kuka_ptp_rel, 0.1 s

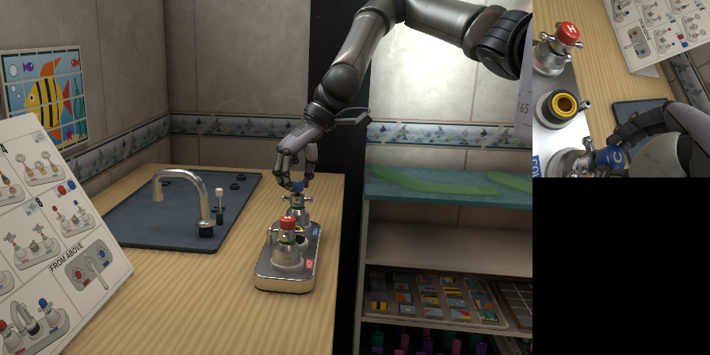R joints 129 57 31 125 54 38 -112, 460 -162 117, -3 -2 -100, 96 26 -4, 19, tips 12 23 104, 19 54 105, 5 56 106, -8 36 47. Torso joints 824. Base. Camera 626 705 396, -12 -95 -29, -99 12 1

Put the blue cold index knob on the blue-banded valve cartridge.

PTP_REL {A1 0.18, A2 0.37, A3 -0.19, A4 0.39, A5 -0.29, A6 0.17, A7 0.05}
GRIP(3.6)
SET_middle({middle_x 0.1, middle_y -1.7, middle_z -0.8})
